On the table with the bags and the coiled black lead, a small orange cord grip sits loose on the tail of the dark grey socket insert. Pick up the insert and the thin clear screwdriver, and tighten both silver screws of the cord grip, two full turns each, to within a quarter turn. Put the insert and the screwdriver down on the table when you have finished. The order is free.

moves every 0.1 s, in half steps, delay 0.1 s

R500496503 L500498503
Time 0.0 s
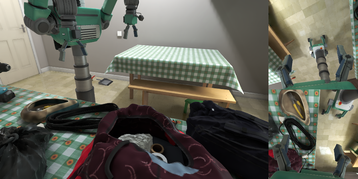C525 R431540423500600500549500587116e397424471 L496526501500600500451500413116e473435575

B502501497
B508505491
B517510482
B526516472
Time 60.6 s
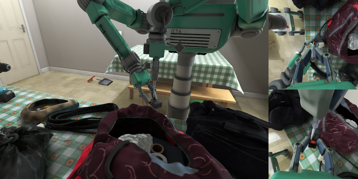C525 R519575386540557428412501452024e452477450 L521549386500600499488500401011e598461401

hold
L503500500
hold
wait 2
L504498502500526500500e504516486
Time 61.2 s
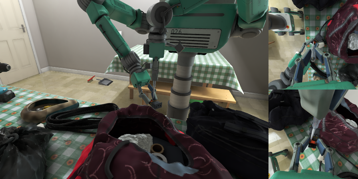C525 R519575386540557428412501452024e452477450 L521550386500600500488500401011e598461401

L504498502500556500500
L504498502501582501500
L504498502501600501500e507530472
L504498502500608500500
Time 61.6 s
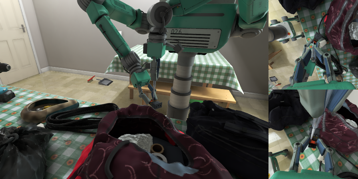C525 R519575386540557428412501452024e452477450 L521550386500600500447500415011e600464397

L504498502500610500500e507536472
L503498500500612500500
L503498500501612499500
L503498500501610499500e503536479
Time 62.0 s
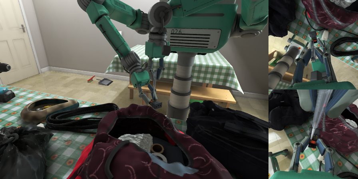C525 R519575386540557428412501452024e452477450 L521550386500600500402500478011e602469392

L503498503501610501500
L503500500501610501500e504534480
L503498500500612500500
L501498501500612500500e501532486
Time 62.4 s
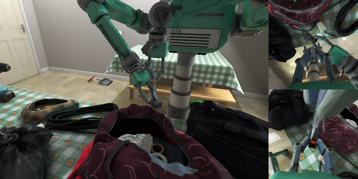C525 R519575386540557428412501452024e452477450 L521550386500600500416500554011e604474389

L503498503500610500500
L503498503501610501500e501528489
L501498501501612501500
L501498501500612500500e499532490
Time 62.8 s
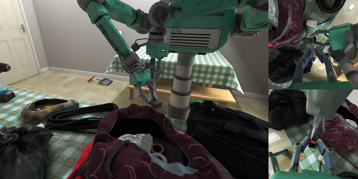C525 R519575386540557428412501452024e452477450 L521550386500600500489500599011e605478386

L501498501500610500500
L503500503501610501500
L504498502501610501500e499522493
L503498503501612501500
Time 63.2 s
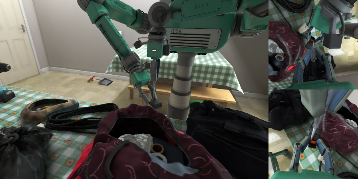C525 R519575386540557428412501452024e452477450 L521550386500600500563500578011e605482385

L503498503500612500500e497526494
L501498501500610500500
L501500501500610500500e495524497
L504498502501612501500
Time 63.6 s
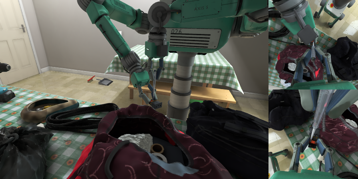C525 R519575386540557428412501452024e452477450 L521550386500600500598500520011e606486384

L503498503501612501500e499522496
L503498503500610500500
L503498503500610500500e496520498
L503498503500612500500
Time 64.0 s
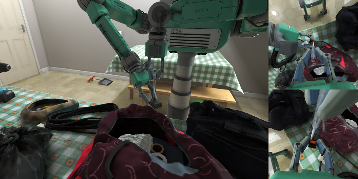C525 R519575386540557428412501452024e452477450 L521550386500600500583499444011e606489383

L504498502501608501500e497518497
L503498500501594501500
L501498501500574500500
L503498503500542500500
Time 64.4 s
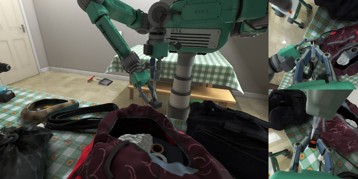C525 R519575386540557428412501452024e452477450 L521550386500600500521500402011e606490382

L503498503
hold
hold
L503492503
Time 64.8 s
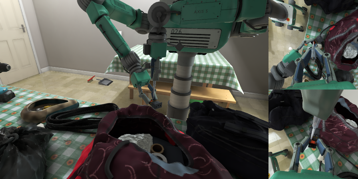C525 R519575386540557428412501452024e452477450 L521550386500600500514500401011e606490382

L503486503500496500500e494506503
L503486503501474501500e496504501
L503492500501446501500e499500501
R503498503500504500500 L504496499500418500500e496494504
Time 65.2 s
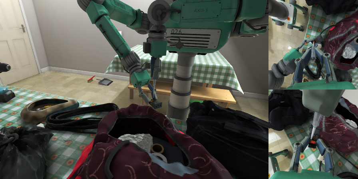C525 R519575386540557428412501452024e452477450 L521548386500600500532500405011e606490382

R503498503500506500500 L503496500500400500500
R503496503500508500500 L503496500499392501500e496492504
R503496500499508501500 L503496500499390501500
R504496502499508501500 L504498502500390500500e494492505
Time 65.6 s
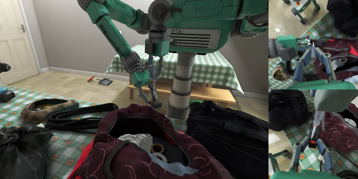C525 R519575386537557426410501456024e454476449 L521548386500600500583500444011e606487383

R503498503501508501500 L503496500500390500500
R503496503500508500500 L504496502500388500500e494494505
R503496503500508500500 L504496502500388500500
R504498502500508500500 L503498503500388500500e495492507
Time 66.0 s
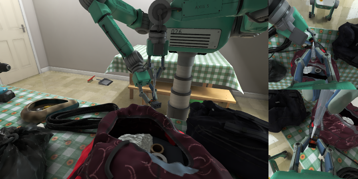C525 R519575386532557424408500462024e456476447 L521548386500600500596500529011e606484384

R503496500500510500500 L503496500500388500500
R501496501500510500500 L504498502500390500500e493490507
R503496503500508500500 L503496500499390501500
R504498502500508500500 L503496503500388500500e494490508
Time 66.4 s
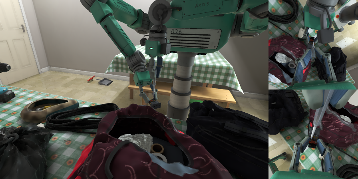C525 R519575386527557423406501467024e457475445 L521548385500600500555500584011e605481385

R504498502500508500500 L504496502500388500500
R503496503499508501500 L504496502500388500500e492488510
R503496503499508501500 L504496502500390500500
R503496503500508500500 L503496503499388501500e492488510
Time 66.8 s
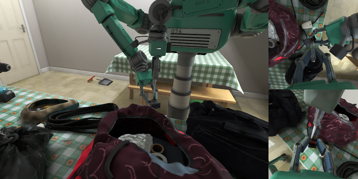C525 R519575386523557421404500473024e459476444 L521548386500600500478500598011e605477387

R503496500500508500500 L503496500499390501500
R503496500500508500500 L504498502500388500500
R504496502500508500500 L504496502501388501500e488484514
R503496503500508500500 L503496503500390500500
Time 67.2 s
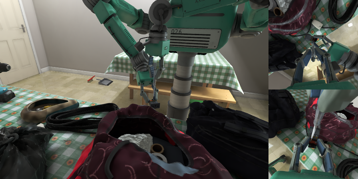C525 R519575386518557420402501478024e461476442 L521548386501600500415500553011e604472390

R503498503500508500500 L503496500500390500500e489486515
R501498501500508500500e515498489 L501496501499388501500
R503496503500510500500e515498489 L503498503499388501500
R504496502500510503500 L503498503500390500500
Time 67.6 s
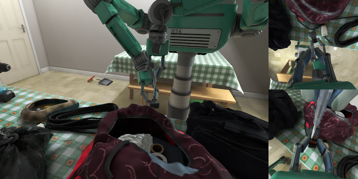C525 R519575387514557419401501484024e463475440 L521548386500600500403500476011e602467393

R504496502500508500500 L504496502501390501500e486482520
R503496500500508500500 L503496500500388500500
R501496501500508500500 L503496500500392500500e485486522
L501496501500406500500
